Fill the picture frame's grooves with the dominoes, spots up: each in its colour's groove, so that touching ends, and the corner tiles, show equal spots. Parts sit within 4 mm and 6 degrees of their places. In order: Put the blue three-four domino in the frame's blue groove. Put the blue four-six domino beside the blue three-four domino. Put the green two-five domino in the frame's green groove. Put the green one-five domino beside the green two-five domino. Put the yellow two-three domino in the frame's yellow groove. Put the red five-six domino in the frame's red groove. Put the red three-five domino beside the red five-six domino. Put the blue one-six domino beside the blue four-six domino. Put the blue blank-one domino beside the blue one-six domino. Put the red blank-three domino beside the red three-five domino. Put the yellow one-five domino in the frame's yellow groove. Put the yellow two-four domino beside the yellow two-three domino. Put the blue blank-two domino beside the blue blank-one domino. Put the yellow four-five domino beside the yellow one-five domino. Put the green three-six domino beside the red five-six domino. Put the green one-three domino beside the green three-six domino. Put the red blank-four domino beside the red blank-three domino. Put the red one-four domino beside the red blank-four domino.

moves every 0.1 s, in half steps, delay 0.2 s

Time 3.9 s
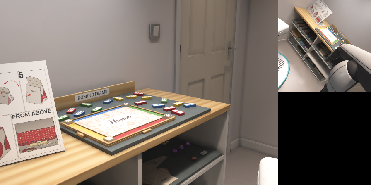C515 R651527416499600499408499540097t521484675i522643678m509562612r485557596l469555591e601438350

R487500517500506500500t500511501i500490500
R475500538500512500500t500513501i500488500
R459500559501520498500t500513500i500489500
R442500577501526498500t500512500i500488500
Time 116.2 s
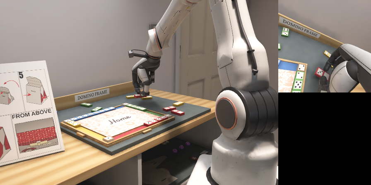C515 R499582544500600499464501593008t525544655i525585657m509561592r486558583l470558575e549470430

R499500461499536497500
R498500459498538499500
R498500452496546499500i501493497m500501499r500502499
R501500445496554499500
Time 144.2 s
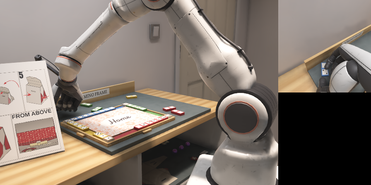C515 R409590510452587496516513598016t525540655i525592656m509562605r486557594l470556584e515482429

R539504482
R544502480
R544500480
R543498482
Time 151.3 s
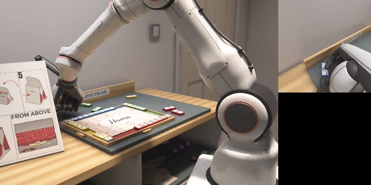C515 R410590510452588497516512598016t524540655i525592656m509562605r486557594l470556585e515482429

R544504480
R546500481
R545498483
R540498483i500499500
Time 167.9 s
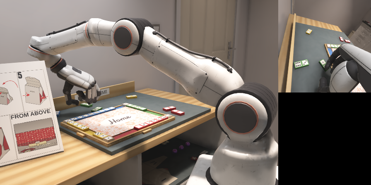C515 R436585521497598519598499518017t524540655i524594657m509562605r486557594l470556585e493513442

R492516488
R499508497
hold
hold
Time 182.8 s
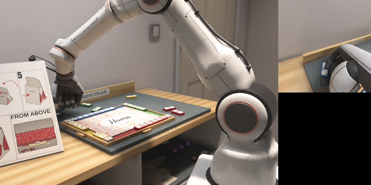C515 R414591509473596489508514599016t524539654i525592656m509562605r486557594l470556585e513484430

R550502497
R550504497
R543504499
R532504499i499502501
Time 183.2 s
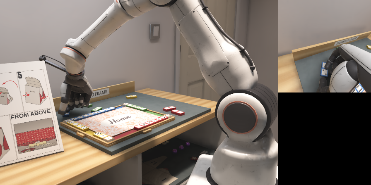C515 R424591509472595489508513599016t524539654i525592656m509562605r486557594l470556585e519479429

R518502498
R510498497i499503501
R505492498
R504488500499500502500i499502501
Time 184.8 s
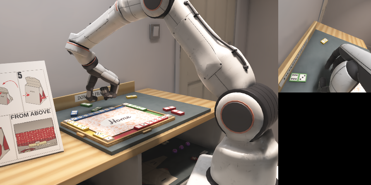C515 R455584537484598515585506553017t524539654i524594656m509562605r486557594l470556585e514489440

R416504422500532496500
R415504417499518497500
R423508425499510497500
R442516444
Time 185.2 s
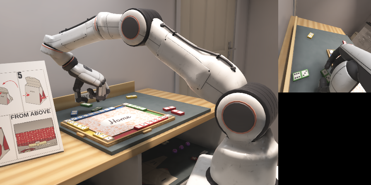C515 R444585527495598519598501520017t524539654i524594656m509562605r486557594l470556585e499506444

R461522462
R482518480499500502500
R495512492
R501504498
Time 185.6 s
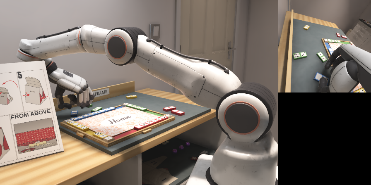C515 R431588515498598519599499515017t524539654i524594656m509562605r486557594l470556585e490518440

hold
hold
hold
hold
hold
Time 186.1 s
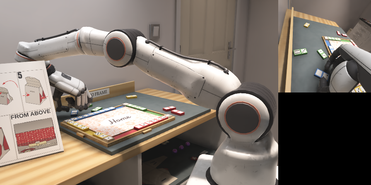C515 R430589514497598519599500515017t524539654i524594656m509562605r486557594l470556585e489518440

hold
R500498500
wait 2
R504504500500502500500t500501500i500498500
R505508498501504498500i500499500
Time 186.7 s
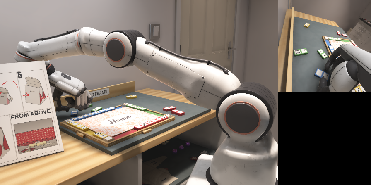C515 R430589514497598519599500515017t524539654i524594656m509562605r486557594l470556585e489519440

R503510499t500503499i500497499m500500498r500500498l501500498
R501510498t500499500i500499500m500500501r500501500l501500500
Rt500501500i500498499m500500499r500500499l500500499
R503500499i500499501m500500501r500500501l500500501
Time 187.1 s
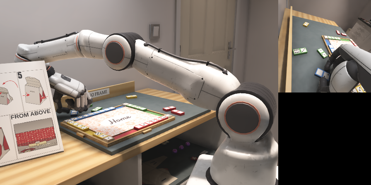C515 R430591514499598519599499513014t524541654i524592656m509562604r486557593l470556584e488521441

Ri500499500
Rt500503499i500497499m500500498r500500498l501500499
Rt500504501i500497500m500500501r500500501l501500500
Ri500495500r500500501
Rt500503501i500496501l500500501
Rt500503500i501495500
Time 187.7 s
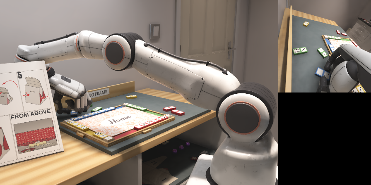C515 R430592514498598519599499513011t524543654i525590656m509561604r486557593l470556584e488521441

Ri501495500
Rt500500499i500498499m500501500r500500499
Rt500502497i500496497m500501497r500501497l500500497
Rt501505497i501495497m500499495r500500496l501500496
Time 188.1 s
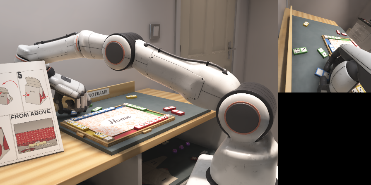C515 R430592514498598519599499513007t524545656i525586658m509561605r486557594l470556585e488521441

R503496499m500500495r500500496l501501496
R504486500499500502500t501507498i501494498m500500495r500500496l501501496
R508474503m500500495r500500496l501501496
R520462510m500500496r500501496
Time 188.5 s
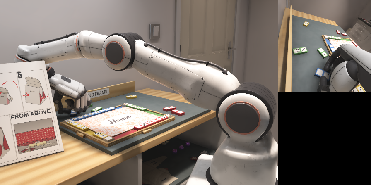C515 R430592514498598519599499513008t524544655i526585656m509561601r486557590l470556581e488521441

R539460516m500500496r500501496l500501497
R566468529500498500500m500500496r500501496l500501497
R586482538500494500500m500500496r499501496l500501497
R590492540500486500500m500501496r499501497l500501497
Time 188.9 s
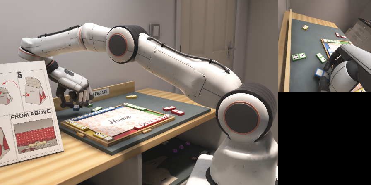C515 R434585516498598519599500513008t524545655i525586657m509562595r486558585l470557577e492514441

R589496535500474500500
R585496529499464502500m500502498r500502498l500501498
R571496522499450502500
R560496516499438502500
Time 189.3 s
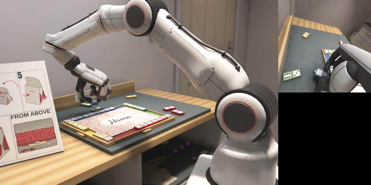C515 R453583525495598518597500525008t525545655i525586657m509563590r486559581l469559573e506495440

R548496509499428502500
R540496506499422502500
R532496505499424502500
R526496505499424502500
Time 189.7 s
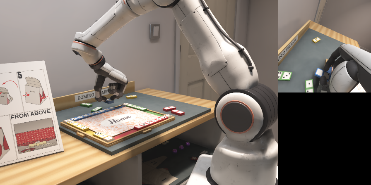C515 R466583529486598512576503565009t525545655i525586657m509564589r486560580l469559572e524478432

R519496505499432502500
R514496503499440502500
R512496502499448502500
R509496503499454502500
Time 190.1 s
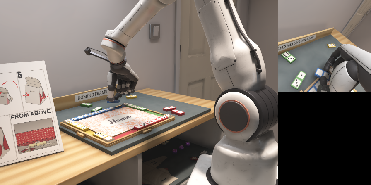C515 R471583529481598500530506595009t525545655i525586657m509564589r486560580l469559572e537471426

R507494505499458502500
R508496503500462500500
R508498503500464500500
R505498504499466502500
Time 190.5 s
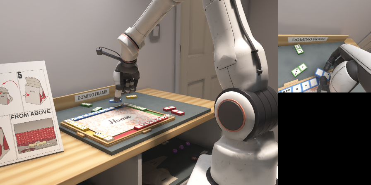C515 R473583529482598491494508600009t525545655i525586657m509564589r486560580l469559572e542470426

R503498503497466501500
R504498501498464499500
R504498501498462499500
R504498501497458501500
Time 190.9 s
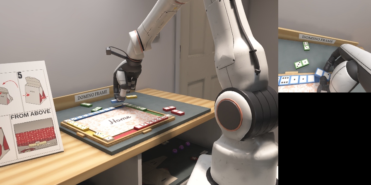C515 R475583530485598486468509594009t525545655i525586657m509564589r486560580l469559572e544470429

R501498503497456501500
R501502503499462502500
R500508500497472501500
R501512498498482499500
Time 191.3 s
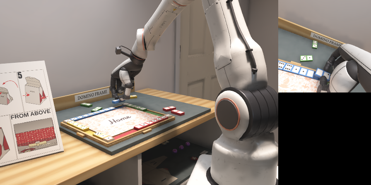C515 R476583530491598481441510580009t525545655i525586657m509564589r486560580l469559572e544472434

R501512498
R501508498
R501502498499500502500
R501500498
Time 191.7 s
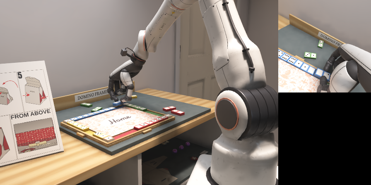C515 R476585530495598479429511570009t525545655i525586657m509564589r486560580l469559572e543474438

hold
hold
hold
hold
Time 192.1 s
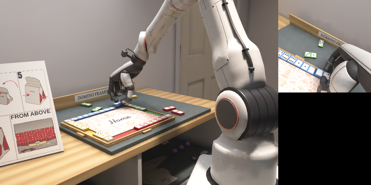C515 R476586530494598479429511570009t525545655i525586657m509564589r486560580l469559572e543475439

R499496497
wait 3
R503502499496502505500
R504506500492504510500
R504510500
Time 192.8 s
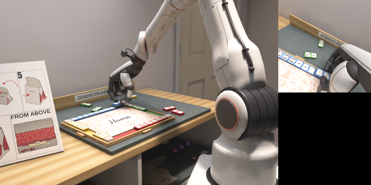C515 R475586530494598479429511570009t525545655i525586657m509564589r486560580l469559572e543475439

R502510501
R498508499
R498506499
hold
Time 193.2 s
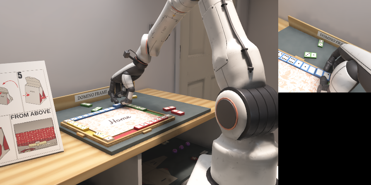C515 R476588530489596475430510571009t525545655i525586657m509564589r486560580l469559572e544476441

R500502500
R501500498504500506500
R501500496507500509500
R504500495509502510500
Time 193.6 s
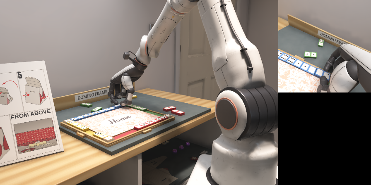C515 R475589530489596475430510571009t525544655i525585657m509564589r486560580l469559572e543476441

R504502495510502508500
R503500497507500505500
hold
hold
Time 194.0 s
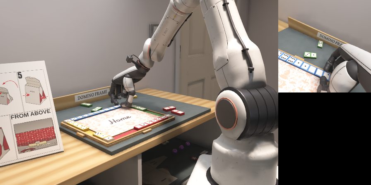C515 R475590530483597482430501572009t525544655i525585657m509564589r486560580l469559572e545475439

hold
Rt500504499i500497499
Rt500499500i500499500
R503492499i500501500
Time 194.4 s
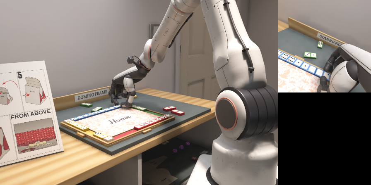C515 R475590530482597483430500571009t525544655i525585657m509564589r486560580l469559572e545474439

R503482503t500498500i500502500
R506472517500506500500t500497500i500503500
R512468536500512500500t500494500i499508500m500499506r500500504l501498505
R519476565503518499500t500497499m500499508r500498505l500498505
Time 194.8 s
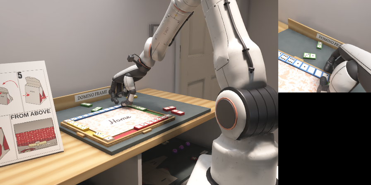C515 R476588531482597482430500572011t524543655i525587657m509564589r486560580l469559572e545474438

R524488590503524497500m500500508r500496506l501497508
R531494607503530497500m500500508r500498507
R534496615504532495500i500500499m500499507r500499506l500500504
R531500612504532495500m499499506r500501505l500500502
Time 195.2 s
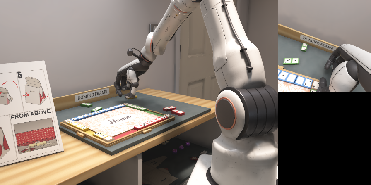C515 R480584548481597486442501582018t524539654i524594657m509563598r486557586l469556579e545476443

R529506607504530495500r500500503l500500502
R523514581505524498500r500500503l501500502
R516522555505516498500m500500501l501500502
R508522531505510498500
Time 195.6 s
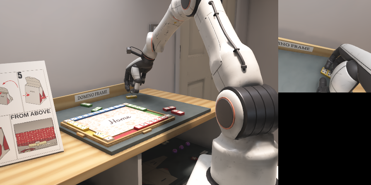C515 R487585572482598490462502593017t524539654i524594656m508562605r486557592l469556582e544485455

R502516511l500499501
R500506500
hold
hold
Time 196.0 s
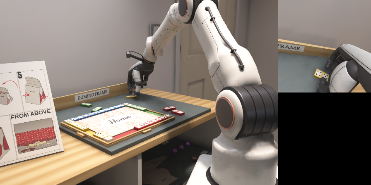C515 R488590578482598493468501595017t524539654i524594656m509562605r486557594l470556584e543490460

hold
R500506496t500503500i500497500
R500514496498500499500t500505500i501495500
R501512496
R501502498i501495500
